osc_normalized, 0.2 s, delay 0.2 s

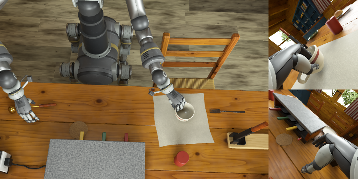R 630 -195 180, -7 19 -98, 94 34 0, 70, tips 13 -2 104, 18 81 106, 3 81 105, -10 81 102, -24 81 89. L 548 485 53, 27 28 -92, -64 -66 -39, 0, tips 15 -32 104, 17 -44 106, 4 -40 103, -11 -42 102, -24 -51 92. Camera 1043 248 1384, -41 1 -91, -3 100 2

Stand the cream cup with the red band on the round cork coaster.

[0.000, 0.000, 0.000, 0.000, 0.000, 0.000, -0.75, 0.000, 0.000, 0.000, 0.000, 0.000, 0.000, 0.000, 0.000, 0.000, 0.000, 0.000, 0.000, 0.000, 0.000, 0.000, 0.026, -0.211, 0.088, 0.002, -0.001, -0.148, 1.00, 0.000, 0.000, 0.000, 0.000, 0.000, 0.000, 0.000, 0.000, 0.000, 0.000, 0.000, 0.000, 0.000, 0.000, 0.000]
